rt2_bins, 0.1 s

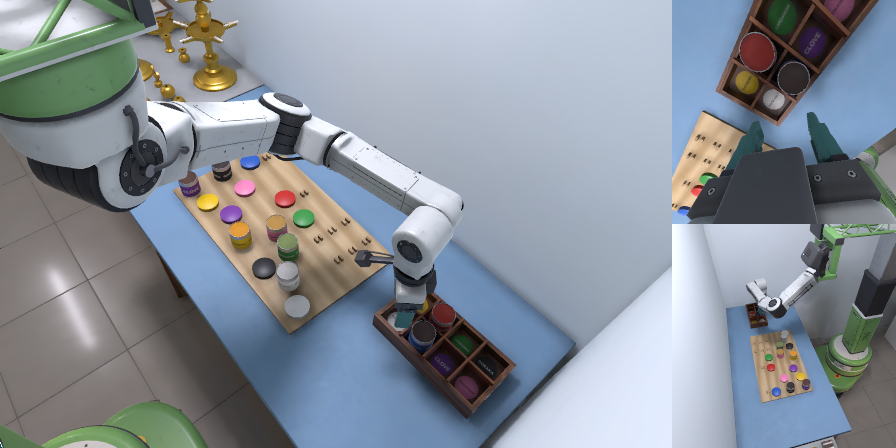R 677 -219 131, 0 0 -100, -69 -72 0, 64. Base. Camera 279 -462 935, 42 47 -78, 77 -64 3

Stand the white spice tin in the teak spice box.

0 121 145 125 128 128 128 82 128 128 128
